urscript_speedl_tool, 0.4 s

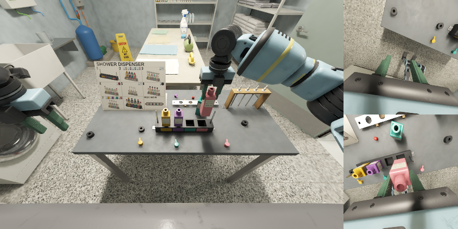R 164 313 388, 1 100 0, 100 -1 -2, 44. L -357 281 200, 1 100 1, 99 -1 15, 52. Base. Head 0 48. Camera 1335, 0 74 67, 100 0 0

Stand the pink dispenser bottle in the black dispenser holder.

speedl(in_tool([0.004, 0.000, 0.138, 0.00, 0.00, -0.02]), a=5) # right
rq_move(165) # right
speedl(in_tool([0.000, 0.000, 0.000, 0.00, 0.00, 0.00]), a=5) # left
rq_move(134) # left
set_base([0.000, 0.000, 0.000])
set_head([0.00, 0.00])
